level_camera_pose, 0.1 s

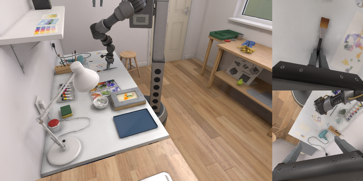R -343 202 1605, -15 99 -5, -33 -10 -94, 110. L -288 754 1450, -22 97 -10, -41 0 91, 9. Base. Camera 769, 0 58 82, 100 0 0
R414551651485599495467490406110 L428689612478597490459500591009 B500500500

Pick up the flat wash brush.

L428687612478597490459500591000
